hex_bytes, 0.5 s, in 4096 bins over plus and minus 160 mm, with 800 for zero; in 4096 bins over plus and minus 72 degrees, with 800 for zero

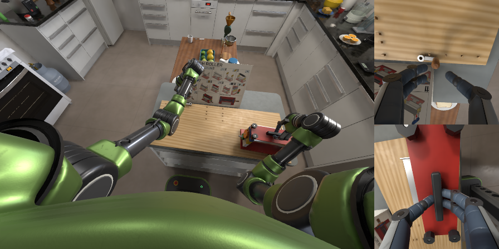R 483 617 272, 0 100 0, -19 0 -98, 9, tips 0 -11 144, 12 16 146, -12 16 146. L -27 676 598, 1 100 0, -98 1 18, 34, tips 0 26 145, 12 -25 146, -12 -26 146. Base. Head 8 62. Camera 1696, 0 88 47, 100 0 0

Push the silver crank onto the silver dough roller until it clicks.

800800800800800800FFF80080080080080080080080080080A7F99907FE80280EBA780081080F8007FE80C800801809800800800800800
